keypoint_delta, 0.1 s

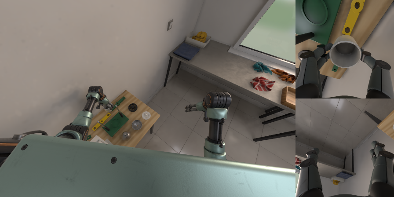R 327 580 274, 14 96 26, -98 11 13, 126, tips 0 -75 146, 12 74 147, -12 74 147. L -357 782 403, 0 100 0, -95 0 31, 60, tips 0 41 145, 12 -36 147, -12 -35 147. Base. Camera 892, 0 85 53, 100 0 0

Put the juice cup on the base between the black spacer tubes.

R499499499500500499500501499t500500500i500500500m500500500 L499500499515499496486499505t500482497i500515498m500514498 B503500494
